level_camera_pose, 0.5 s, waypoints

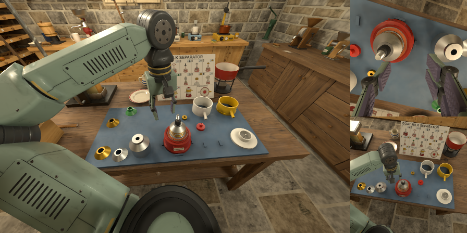R -41 293 323, 1 100 0, -94 1 -35, 56. Base. Head -5 45. Camera 529, 0 71 71, 100 0 0
R490573331501600500406501465056 B500500500 E500500

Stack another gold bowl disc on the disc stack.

R444594323500600500406500465056
